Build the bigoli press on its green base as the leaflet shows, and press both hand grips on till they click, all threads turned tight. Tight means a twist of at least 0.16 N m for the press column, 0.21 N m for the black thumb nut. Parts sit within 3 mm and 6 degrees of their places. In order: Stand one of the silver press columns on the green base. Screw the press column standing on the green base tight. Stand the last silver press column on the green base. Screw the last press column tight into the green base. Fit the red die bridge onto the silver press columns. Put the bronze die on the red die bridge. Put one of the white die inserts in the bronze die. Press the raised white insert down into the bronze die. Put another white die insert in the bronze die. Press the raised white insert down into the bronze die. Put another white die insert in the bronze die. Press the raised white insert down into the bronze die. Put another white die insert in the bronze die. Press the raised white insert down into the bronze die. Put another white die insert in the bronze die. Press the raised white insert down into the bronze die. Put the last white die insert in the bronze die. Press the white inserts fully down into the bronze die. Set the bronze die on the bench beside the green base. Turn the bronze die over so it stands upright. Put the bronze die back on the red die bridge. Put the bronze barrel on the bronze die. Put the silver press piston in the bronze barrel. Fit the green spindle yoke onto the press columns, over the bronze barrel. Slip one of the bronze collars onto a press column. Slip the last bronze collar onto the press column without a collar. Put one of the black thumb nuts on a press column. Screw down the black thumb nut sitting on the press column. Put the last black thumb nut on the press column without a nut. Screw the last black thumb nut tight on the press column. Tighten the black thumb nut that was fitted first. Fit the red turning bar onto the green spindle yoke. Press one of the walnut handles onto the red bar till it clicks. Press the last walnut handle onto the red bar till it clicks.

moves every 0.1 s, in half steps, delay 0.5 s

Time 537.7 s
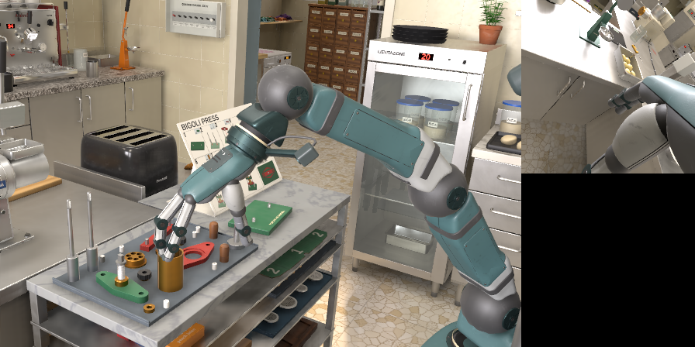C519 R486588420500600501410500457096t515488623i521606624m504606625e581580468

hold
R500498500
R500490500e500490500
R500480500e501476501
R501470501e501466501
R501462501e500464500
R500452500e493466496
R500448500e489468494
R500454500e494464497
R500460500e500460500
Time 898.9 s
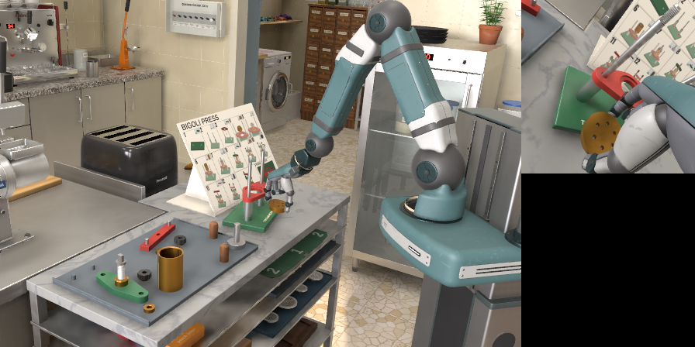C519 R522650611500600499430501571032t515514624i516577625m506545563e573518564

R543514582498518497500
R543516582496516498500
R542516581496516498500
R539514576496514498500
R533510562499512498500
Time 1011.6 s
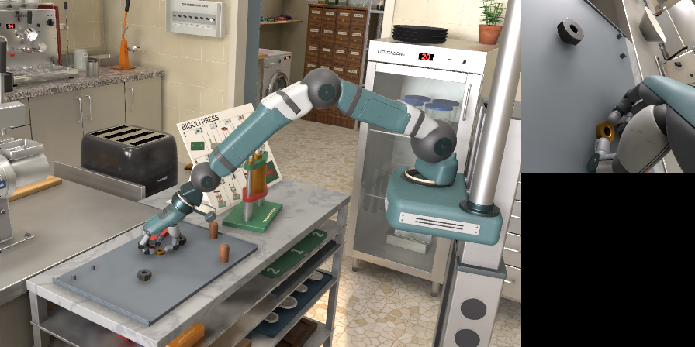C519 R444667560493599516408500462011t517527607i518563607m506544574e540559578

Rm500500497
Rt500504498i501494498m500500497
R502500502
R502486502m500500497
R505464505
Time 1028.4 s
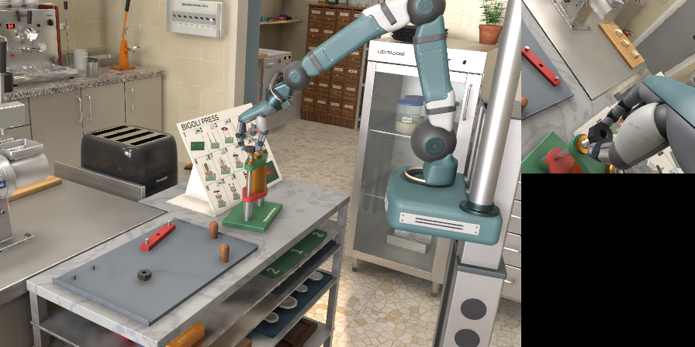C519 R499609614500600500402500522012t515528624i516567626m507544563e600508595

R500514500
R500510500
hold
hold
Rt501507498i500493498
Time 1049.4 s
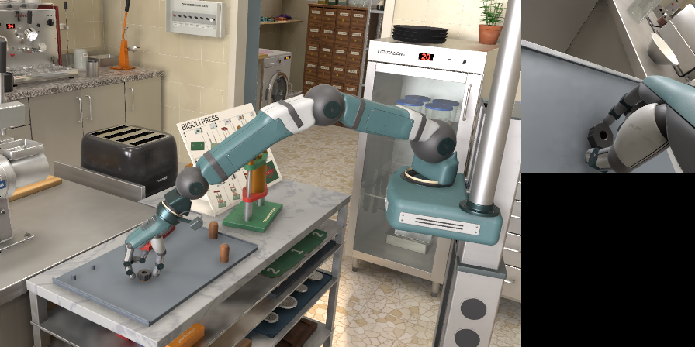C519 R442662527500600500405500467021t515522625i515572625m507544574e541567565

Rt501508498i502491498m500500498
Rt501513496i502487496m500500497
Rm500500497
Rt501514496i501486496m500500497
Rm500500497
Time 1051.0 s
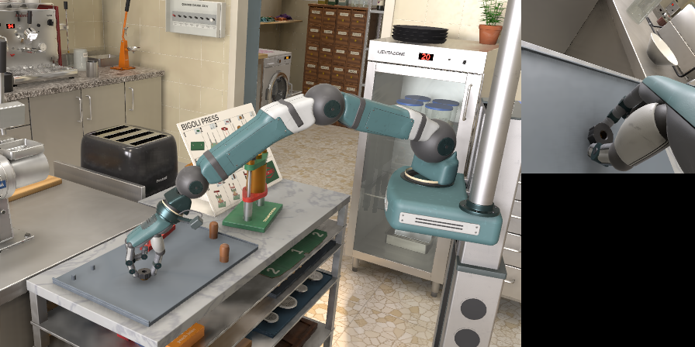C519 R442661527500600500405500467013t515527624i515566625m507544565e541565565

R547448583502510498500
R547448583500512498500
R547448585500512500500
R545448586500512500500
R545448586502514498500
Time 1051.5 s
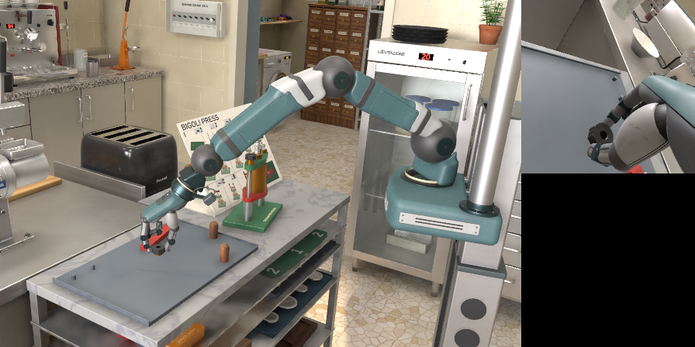C519 R449650540499600500404499473013t515527624i515566625m507545563e547548571

R545448586502514498500
R545446586500514498500
R547446585500516498500
R545448586500516498500
R545448588502516498500
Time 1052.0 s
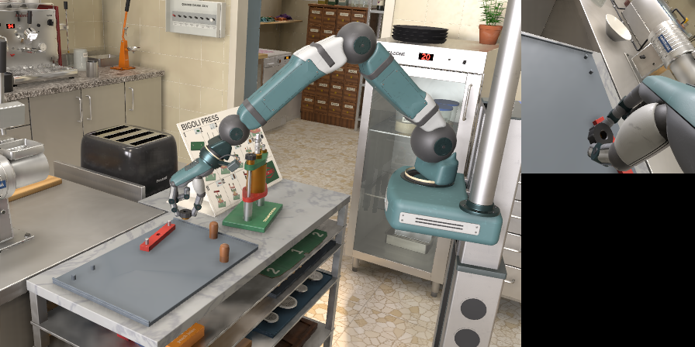C519 R462635562499600500401499484013t515527624i515566625m507545563e560530582

R545448588502516498500
R545448588500518500500
R545448588500518500500
R545446588502518500500
R547448587502518498500
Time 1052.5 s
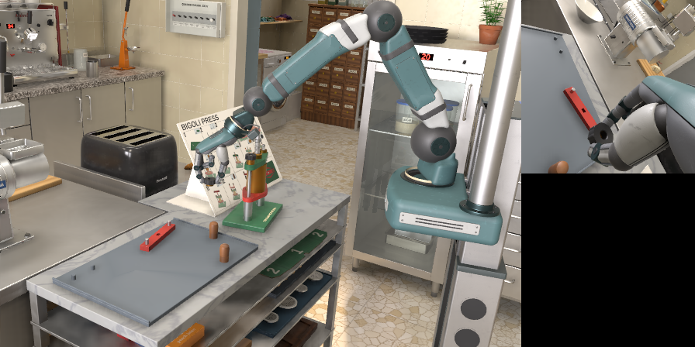C519 R475621584499600499400499498013t515527624i515566625m507545563e576517590

R547448587500520498500
R545448588500520498500
R546446590500520500500
R546448590500522500500
R547462587500522500500
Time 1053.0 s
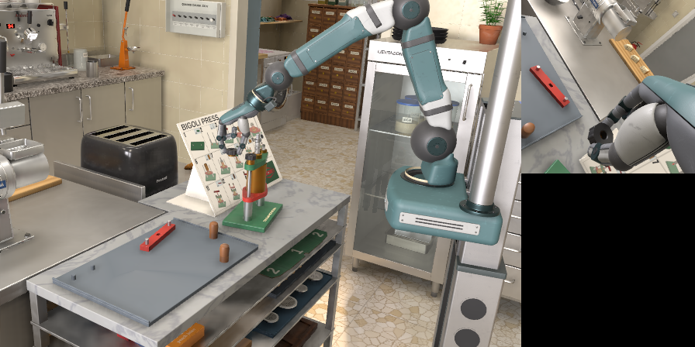C519 R487607606499600500401499515013t515527624i515566625m507545563e592510595

R545482584502520498500
R534516567502516498500
R525550549502512500500
R513568528
R506568513
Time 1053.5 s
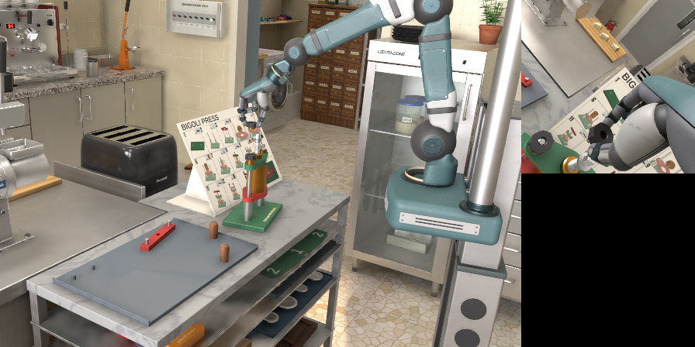C519 R500593629499600499406500534013t515527624i515566625m507545563e606507596

R503554506
R500538502
R500520502
hold
hold
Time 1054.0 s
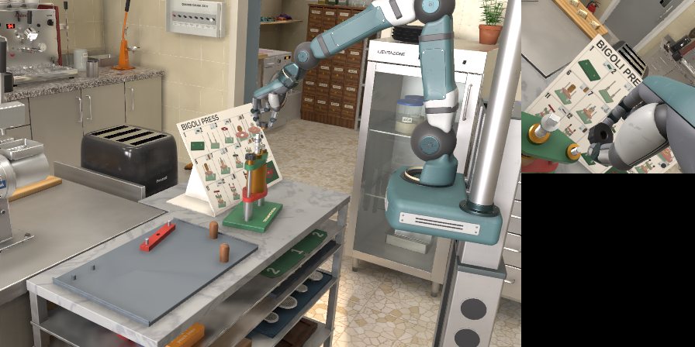C519 R508600643500600500411500546013t515527624i515566625m507545563e606507598

hold
R500506498
R502512498
R502514500
R500512500
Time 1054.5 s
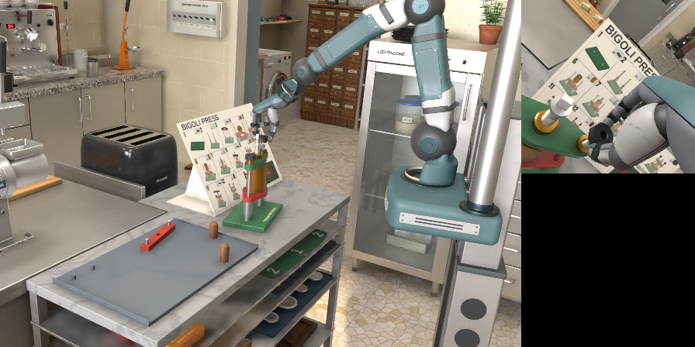C519 R508609644500600500411500546013t515527624i515566625m507545563e601508600

R500514500
R500514500
R500508500
hold
hold
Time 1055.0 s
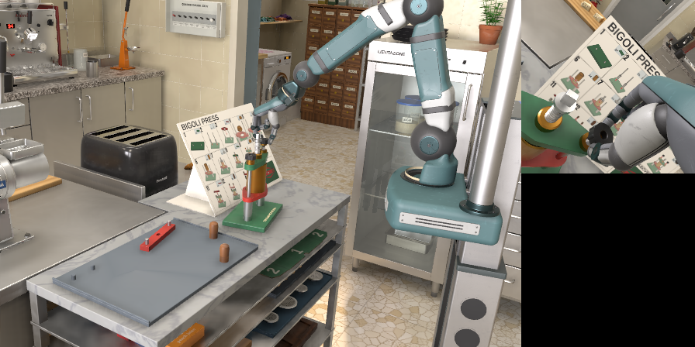C519 R509611644500600500411500546013t515527624i515566625m507545563e601508600

R500502500t500507499i501493499
Rt500499500i500499500
Rt500498500i500502500
Rt500496500i500504500
Rt500496500i500504500
Ri500503500
Ri500502500m500499505
Rm500498507
Rm499499507
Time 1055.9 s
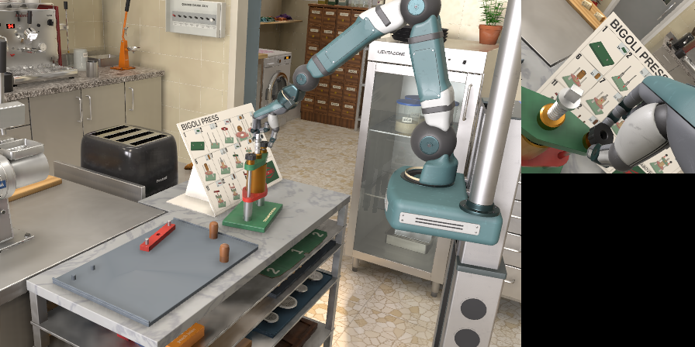C519 R508613644500600500411500546016t515525624i515567626m507545563e599509601

Rm499500506
hold
hold
R513498504500502500500
R523496506500504500500m500500501
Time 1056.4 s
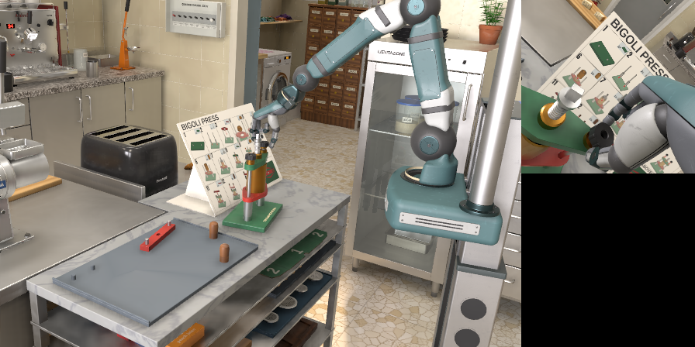C519 R508614644500600500411500546021t515522624i515572626m507544568e599509601

R525494504500504500500
R525498502500504500500
R524500498i501497499
R521500494i501494499
R519500491i501492499
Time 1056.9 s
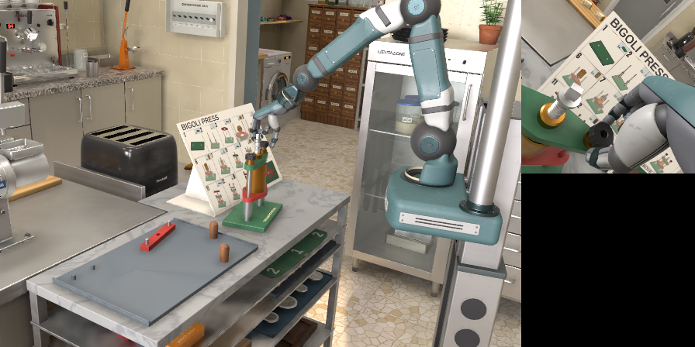C519 R509614644500600500411500546021t515522624i515572626m506543573e600509601

R516500487i502490499
R513500480500498498500i502489499
R508500476500496498500i503489499
R500500476500494500500i502493499
R492500475500494500500i502496500
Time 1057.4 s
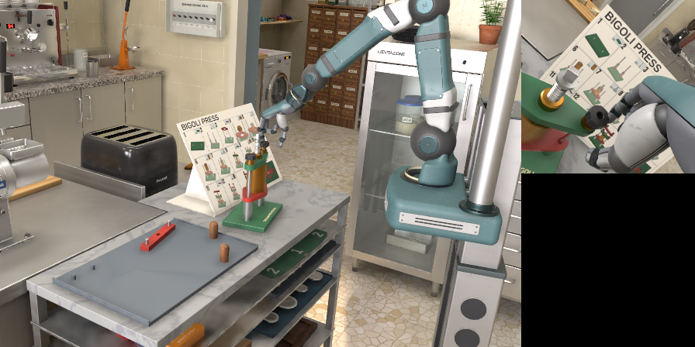C519 R515613644499600500413499549024t515521624i514579626m506543574e604508599

R488500478500494500500
R485500484500494500500i500503501
R482502489i500505501
R480502491500496500500i500506501
R479502497i499508501
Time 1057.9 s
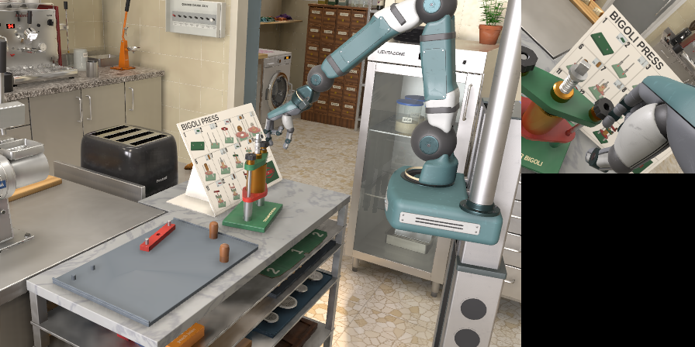C519 R519613641500600500412500547019t515521624i515568624m506543574e608507597

R478502504i499509501
R479502510i498511501
R482502515i498512501
R487500518500502500500i498511501
R492500524500504500500i497509501
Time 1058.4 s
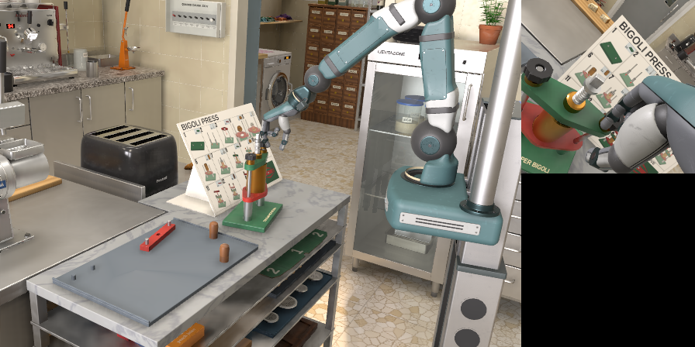C519 R515613637500600500410500543018t515522624i517565624m506543574e606507597

R498500525500506500500
R504500522i498500500
R509500517500504500500i500495500
R513500514500506500500i501494500
R516500511i501494499
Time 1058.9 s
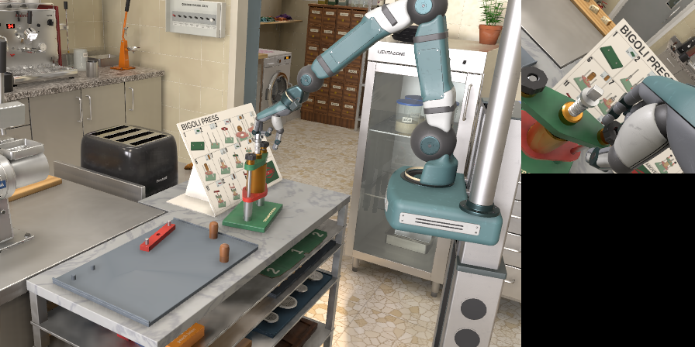C519 R511613638500600500410500543022t515522624i516575625m506543574e602508599

R519500507500504500500i501493499
R520500501i501493499
R522500496i501491499
R521500490i502490499
R516500485i502489499
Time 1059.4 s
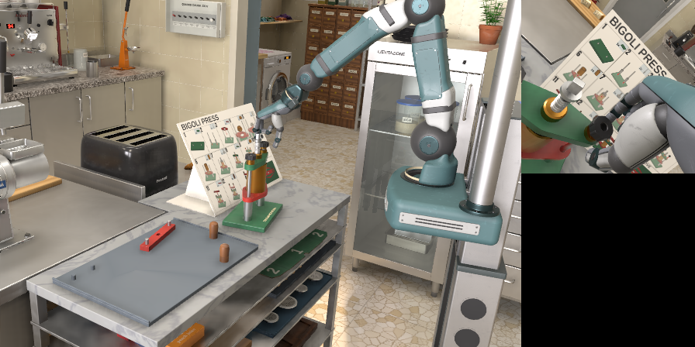C519 R512613643500600500412500547024t515521624i514578626m506543574e602508600

R511500480500498500500i503489499
R506500477500496500500i503489499
R500500476500494500500i502495499
R494500475500494500500i501499500
R490500479500494500500i500503501
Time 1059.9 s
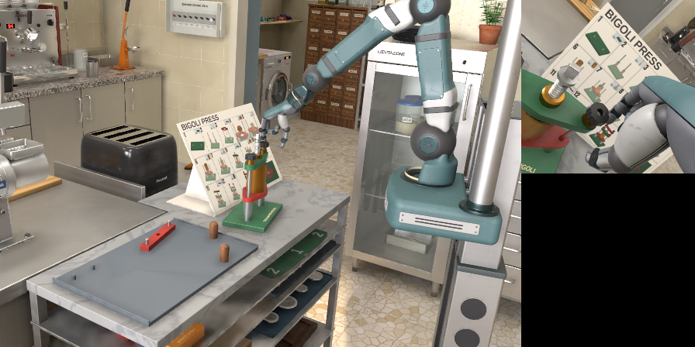C519 R517613644500600500413500549024t515521624i514577625m506543574e605507599

R485500484500494500500i500505501
R482502489500494498500i500506501
R481502493i499507501
R477502498500498500500i499509502
R476502504i498510502
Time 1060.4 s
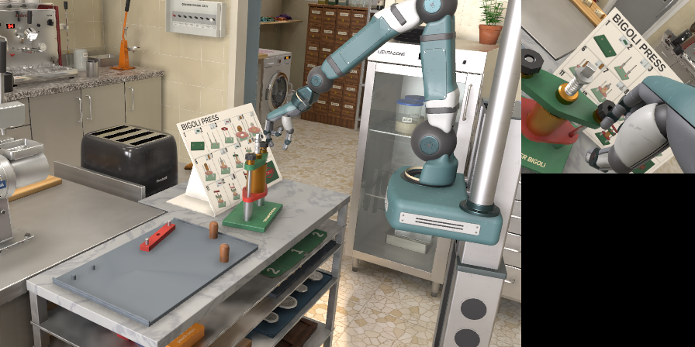C519 R518613639500600500412500547017t515521624i516565624m506543574e608507597

R479502510i498511501
R482500515i498511501
R487500520500502500500i498510500
R494500523500504500500i498507500
R500500522500506500500i498503500
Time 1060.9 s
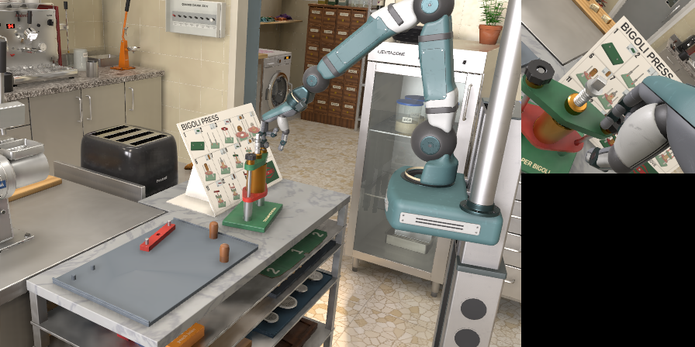C519 R514613636500600500410500543018t515522624i517566624m506543574e605507597

R503500520i499499500
Ri500497500
Ri501495500
Ri501494500
Ri501494499
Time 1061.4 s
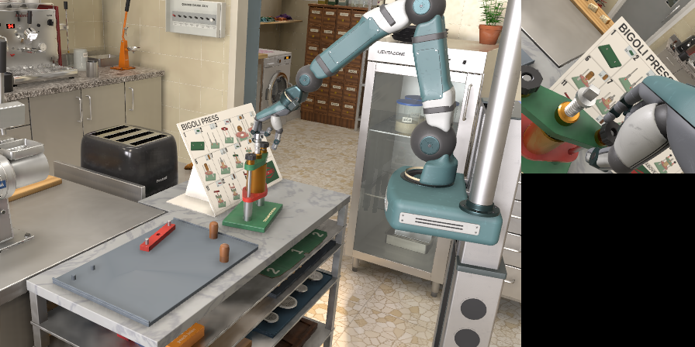C519 R510613640500600500410500544024t515522624i515578626m506543574e601508599

R502500502500502500500i500493499
R507500507
R512498510500504500500i500493499
R518498509500504500500i501492499
R521500506500504500500i501491499
R522500500
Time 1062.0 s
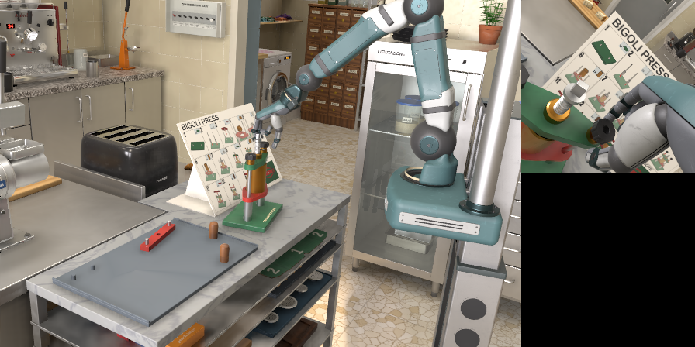C519 R511613642500600500411500546023t515521624i515576626m506543574e601508600

R521500494i501489499
R521500490
R518500485i502488499
R513500480500498500500i503489498
R506500479500496500500i502495499
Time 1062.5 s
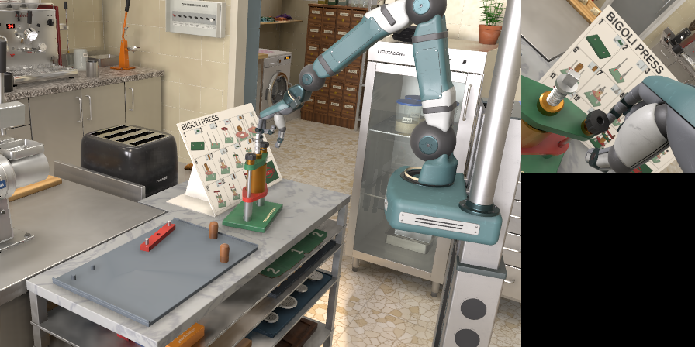C519 R514613645500600500413500548023t515521624i515576626m506543574e602508600

R498500478500494500500i501498500
R495500481i499505501
R491500481500496500500i499508501
R487500484500494500500i499509501
R482500489i499510501
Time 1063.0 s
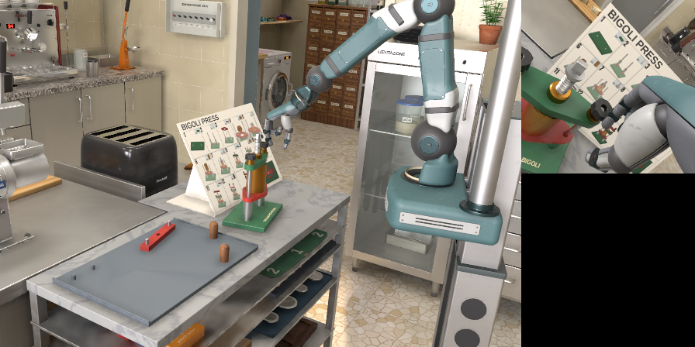C519 R518613642500600500412500548018t515521624i516566624m506543574e606507598

R479502494500496500500i499510501
R478502500i499511502
R477502506i498512502
R478502512i498513502
R483502517i497512501
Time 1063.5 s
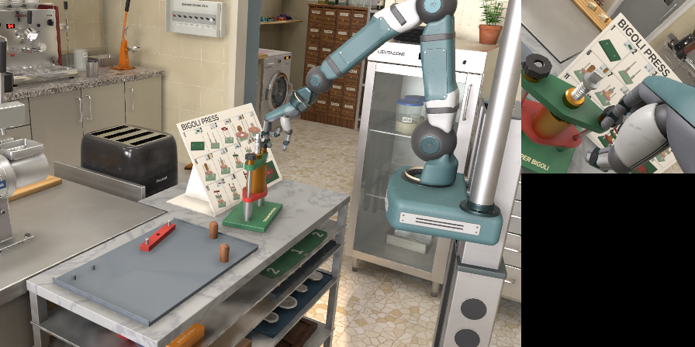C519 R517613637500600500410500544018t515522624i516566624m506543574e607507597

R489500520500502500500i498510500
R494500521500504500500i498505499
R497500521500506500500i499499499
R503500520i501493500
R509500517500504500500i501493500
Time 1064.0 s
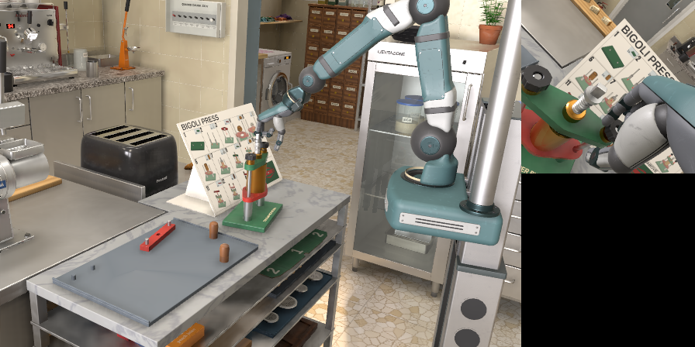C519 R511614637500600500410500543022t515522624i516574626m506543574e603508598

R513500514500504500500i501494500
R516500511500504500500i501494499
R520500509500504500500i501493499
R523500502i501492499
R522500496500502500500i500491499
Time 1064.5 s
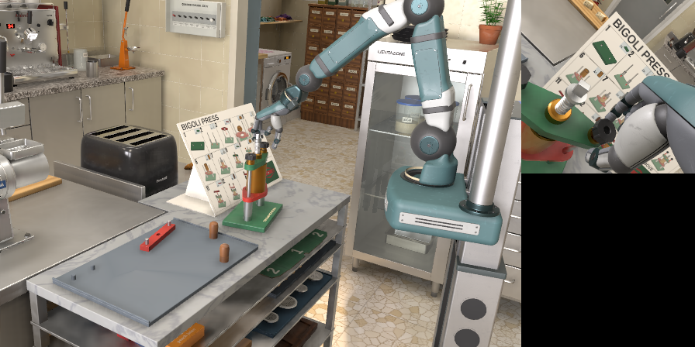C519 R511614642500600500411500546024t515521624i514578626m506543574e601508600

R521500490i501490499
R518500485i501489499
R513500480500496498500i502489499
R506500477
R500500476500496500500i502496500
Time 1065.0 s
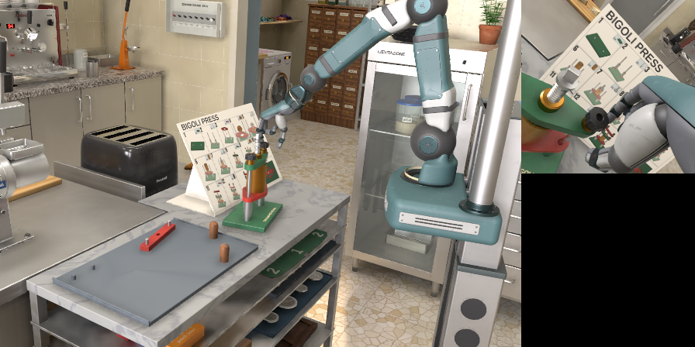C519 R515614645500600500413500549024t515521624i515578626m506543574e603508600

R494500477500494500500
R490500479500494500500i501502501
R485500484500494500500i500505501
R482502489i499506501
R481502493500496500500i499508501
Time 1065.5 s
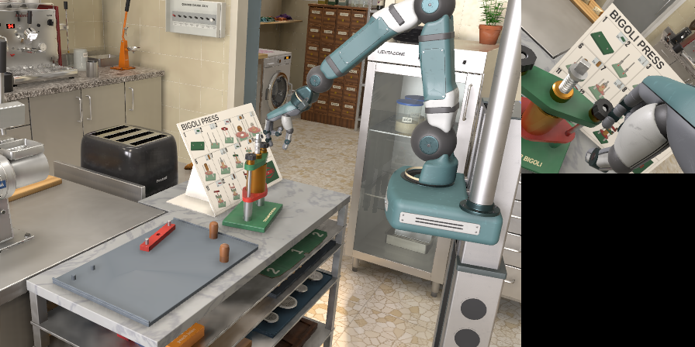C519 R519614641500600500412500548018t515521624i515567624m506543574e607507598

R479502497i499509501
R478502504i499511501
R479502510i498512501
R482500515i498512501
R487500520500502500500i497510501
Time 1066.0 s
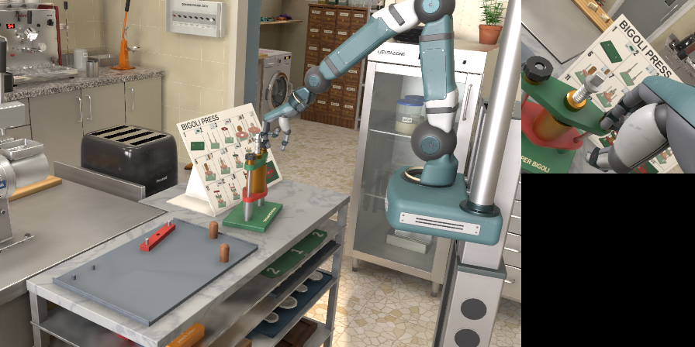C519 R516614637500600500410500544017t515522624i516565625m506543574e606507597

R494500523500504500500
R500500522500506500500i498503500
R503500518i500498499
R502500512i501495499
R501500506500502500500i501494500
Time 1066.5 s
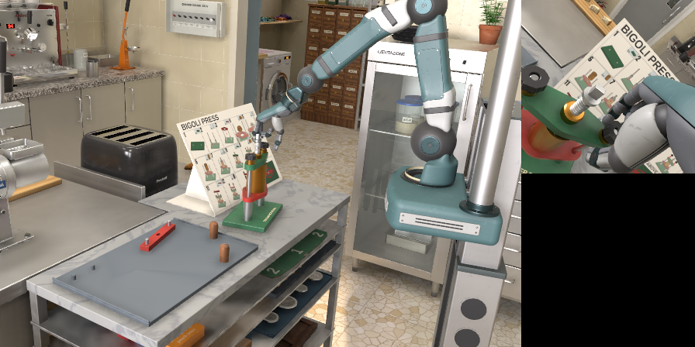C519 R511614638500600500410500543022t515522624i516574626m506543574e602508599

Ri501494500
Ri501494500
hold
R507500505500502500500i500494499
R514502510i500493499
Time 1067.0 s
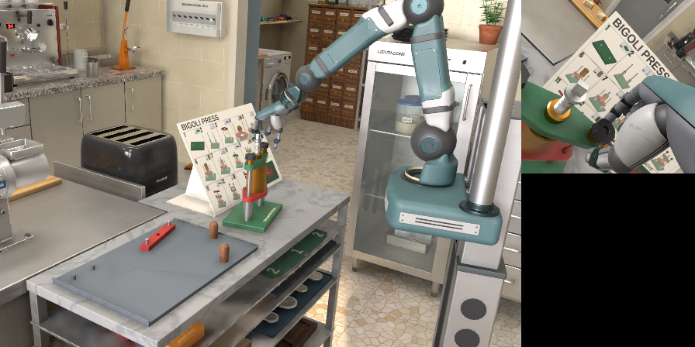C519 R510614642500600500411500546024t515521624i515577625m506543574e601508600

R518502509500504500500
R521500506i500492499
R522500500500502500500i501491499
R523500494i501490499
R521502490
R518502485i502488498
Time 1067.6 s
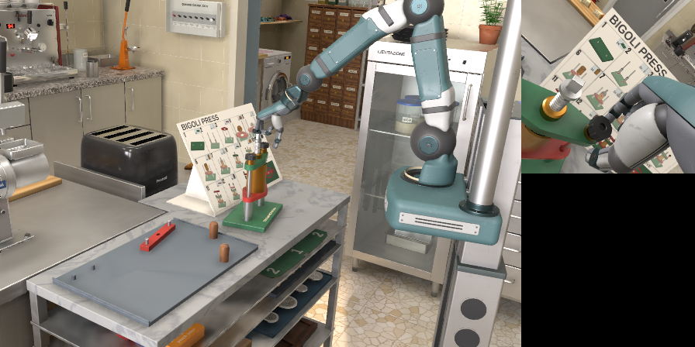C519 R512614644500600500412500547023t515521624i515576626m506543574e601508600

R513500480
R508500474500496498500i502492499
R500500478500494498500i501499500
R495500481500494500500i500504501
R491500481500494500500i499507501
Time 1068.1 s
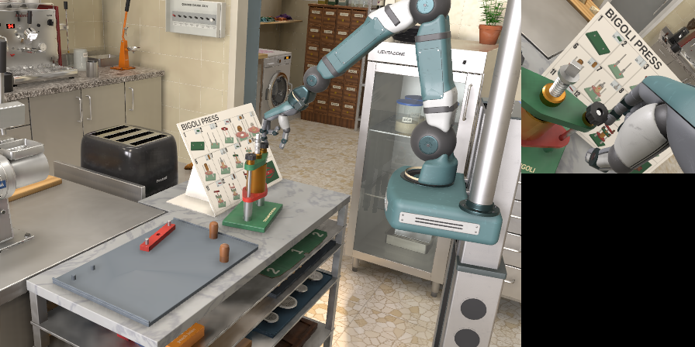C519 R517614644499600500413499549022t515521624i514574626m506543574e604508599

R487500482i499508501
R482502487500496500500i499509501
R479502494500496500500i499509501
R478502500i499511502
R476502504i499512502
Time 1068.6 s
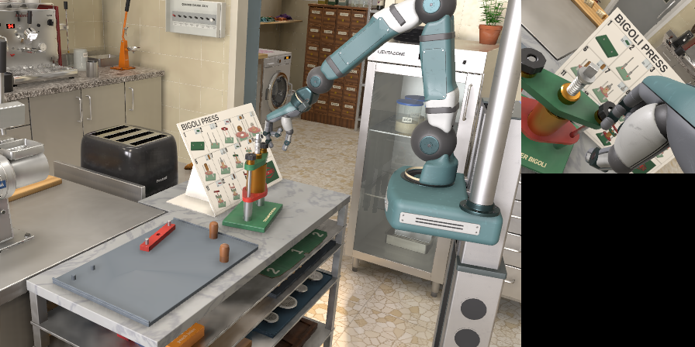C519 R518614639500600500411500546018t515521624i516565624m506543574e607507597

R478502512i499513502
R481502518i498512501
R487500520500502500500i498509500
R494500521500504500500
R499500520500504500500i499499500
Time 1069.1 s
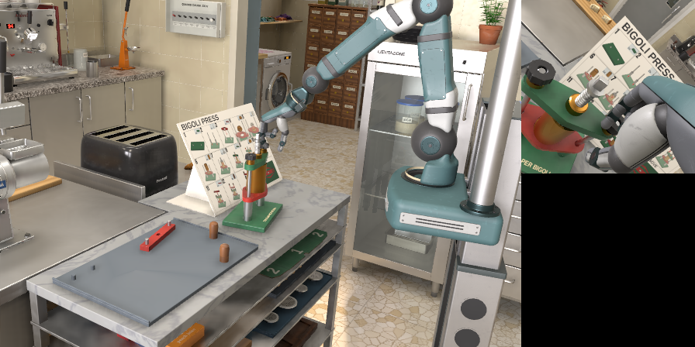C519 R514614636500600500410500543018t515521624i516567625m506543574e605507598

R503500518500504500500i500494500
R507500517500504502500i501493499
R513500514500504502500i501494499
R518500511500504500500i501494499
R519500507500504500500i500493499
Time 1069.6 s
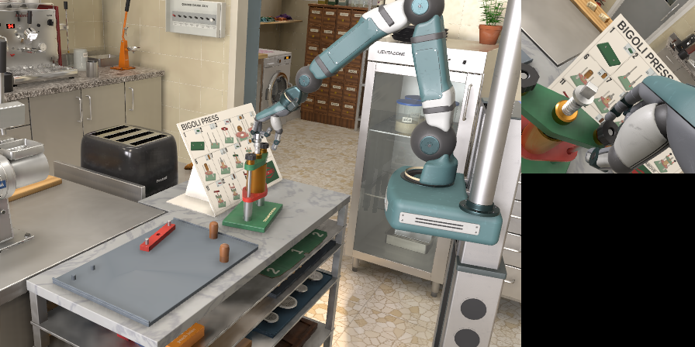C519 R510614641500600500410500544025t515521624i514580626m506543574e601508600

R521500503i500492499
R522500496i501491499
R521500490i501490499
R518500485i502489499
R513500480500498498500i502489499
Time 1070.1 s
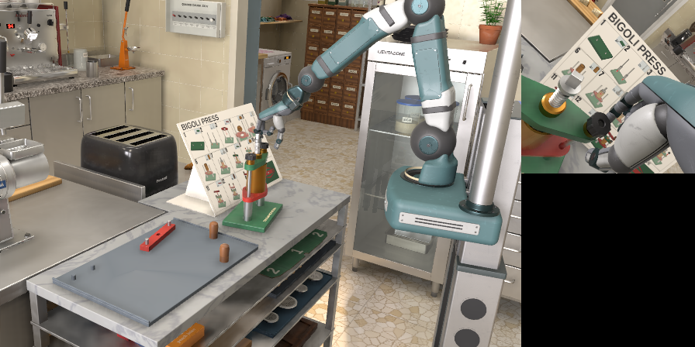C519 R513614644500600500412500548024t515521624i515577626m506543574e602508600

R508500476500496498500i503489499
R500500476500494500500i502495500
R494500477500494500500i501499500
R491500481500494500500i500503501
R485502484i500505501
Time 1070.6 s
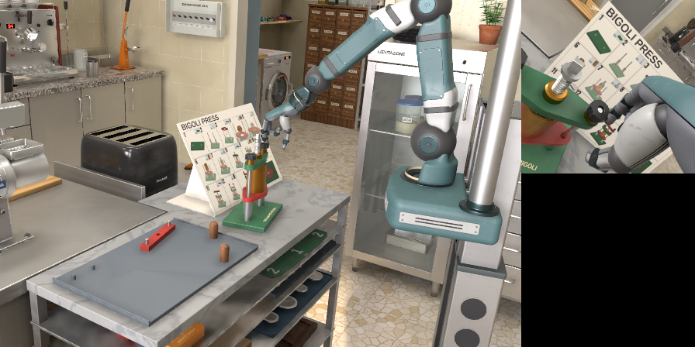C519 R518614643500600500413500549021t515521624i514572625m506543574e605507599

R482502487500496500500i499506501
R480502491500496500500i499508501
R479502497i499510501
R478502504i499511501
R479500510i498512501
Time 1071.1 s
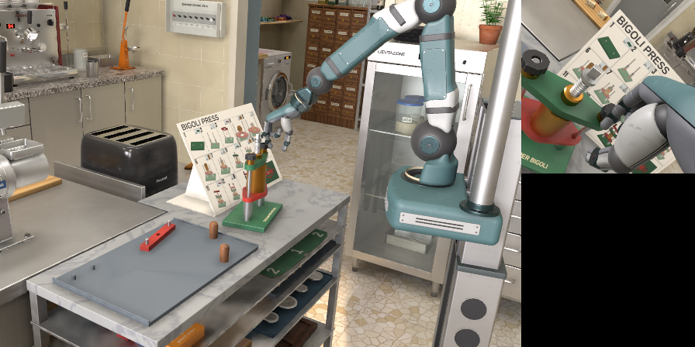C519 R517614638500600500411500545017t515521624i516565624m506543574e607507597

R482500515i498513501
R487502520500502500500i498510501
R494500523500504500500i498507501
R500500522500504500500
R503500518500504500500i499499500
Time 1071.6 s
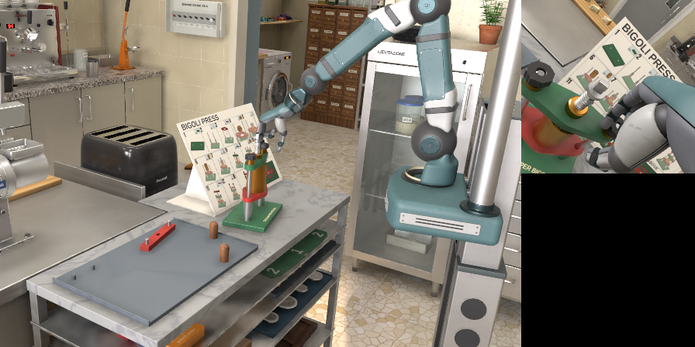C519 R513614637500600500410500543019t515522624i517568625m506543574e604508598

R502500512i500495499
Ri501493499
hold
Ri501495500
Ri500494500
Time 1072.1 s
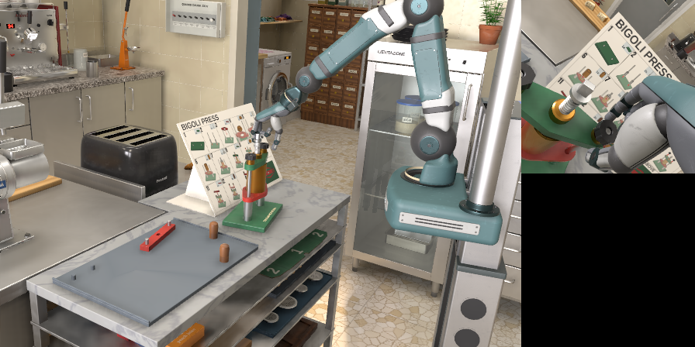C519 R510614641500600500411500545025t515521624i514580626m506543574e601508600

R507500505500502500500
R512500510500504500500i500493499
R518500509500504500500
R521500506500504500500i501492499
R522500500i501491499
R523500494i501490499
